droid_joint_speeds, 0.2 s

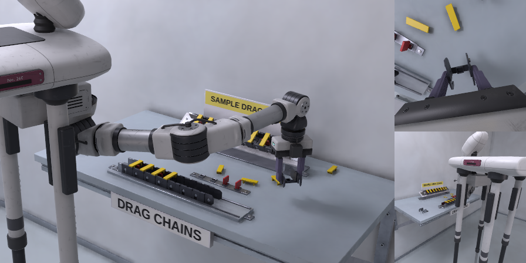R joints 73 98 -86 71 -84 95 -61, 736 -374 932, 1 -1 -100, 87 -50 1, 53. Torso joints 581. Base. Camera -524 -1319 1674, 63 68 -37, 74 -67 4

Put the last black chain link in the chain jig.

[0.39, 0.03, 0.05, 0.68, 0.08, -0.03, 1.98, 0.62, 0.002, 0.000, 0.000, 0.00]
